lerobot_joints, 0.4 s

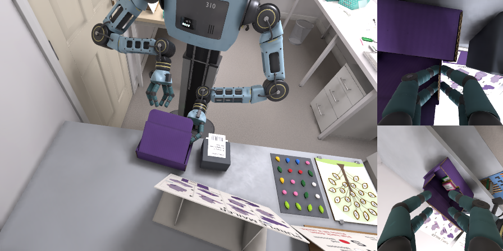R joints 31 41 -74 141 1 -90 -65, 375 -60 962, 66 16 -73, -66 59 -47, 30, tips 18 -23 131, 19 23 131, -19 23 131, -19 -23 131. L joints 22 37 -83 111 -48 -78 17, 446 110 881, 95 5 -30, -9 99 -12, 0, tips 18 6 130, 19 -6 130, -19 -7 130, -19 5 130. Torso joints 768. Base. Camera 880 176 1582, -58 -11 -81, -32 94 10
{"right_j1.pos": 31.0, "right_j2.pos": 40.8, "right_j3.pos": -74.2, "right_j4.pos": 140.9, "right_j5.pos": 1.2, "right_j6.pos": -89.6, "right_j7.pos": -65.4, "right_grip.pos": 27, "right_thumb_x.pos": 18.3, "right_thumb_y.pos": -23.2, "right_thumb_z.pos": 131.2, "right_index_x.pos": 18.6, "right_index_y.pos": 23.0, "right_index_z.pos": 131.0, "right_middle_x.pos": -18.6, "right_middle_y.pos": 23.3, "right_middle_z.pos": 130.8, "right_ring_x.pos": -18.6, "right_ring_y.pos": -22.9, "right_ring_z.pos": 130.8, "left_j1.pos": 22.0, "left_j2.pos": 37.4, "left_j3.pos": -83.4, "left_j4.pos": 110.8, "left_j5.pos": -48.0, "left_j6.pos": -77.8, "left_j7.pos": 17.1, "left_grip.pos": 0, "left_thumb_x.pos": 18.4, "left_thumb_y.pos": 6.1, "left_thumb_z.pos": 130.1, "left_index_x.pos": 18.6, "left_index_y.pos": -6.4, "left_index_z.pos": 130.4, "left_middle_x.pos": -18.6, "left_middle_y.pos": -7.4, "left_middle_z.pos": 130.5, "left_ring_x.pos": -18.6, "left_ring_y.pos": 5.2, "left_ring_z.pos": 129.8, "t1.pos": 767.7, "forward.pos": 0.0, "left.pos": 0.0, "turn_left.pos": 0.0}

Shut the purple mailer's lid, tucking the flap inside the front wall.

{"right_j1.pos": 38.2, "right_j2.pos": 38.2, "right_j3.pos": -78.1, "right_j4.pos": 140.9, "right_j5.pos": 4.7, "right_j6.pos": -90.9, "right_j7.pos": -80.4, "right_grip.pos": 27, "right_thumb_x.pos": 18.2, "right_thumb_y.pos": -23.3, "right_thumb_z.pos": 131.2, "right_index_x.pos": 18.6, "right_index_y.pos": 23.1, "right_index_z.pos": 130.9, "right_middle_x.pos": -18.6, "right_middle_y.pos": 23.4, "right_middle_z.pos": 130.8, "right_ring_x.pos": -18.6, "right_ring_y.pos": -22.9, "right_ring_z.pos": 130.7, "left_j1.pos": 22.0, "left_j2.pos": 37.4, "left_j3.pos": -83.4, "left_j4.pos": 110.8, "left_j5.pos": -48.0, "left_j6.pos": -77.8, "left_j7.pos": 17.2, "left_grip.pos": 0, "left_thumb_x.pos": 18.6, "left_thumb_y.pos": -13.0, "left_thumb_z.pos": 119.1, "left_index_x.pos": 18.6, "left_index_y.pos": 24.4, "left_index_z.pos": 109.0, "left_middle_x.pos": -18.6, "left_middle_y.pos": 26.3, "left_middle_z.pos": 105.7, "left_ring_x.pos": -18.6, "left_ring_y.pos": -20.8, "left_ring_z.pos": 112.8, "t1.pos": 767.7, "forward.pos": -0.1, "left.pos": 0.1, "turn_left.pos": 0.0}
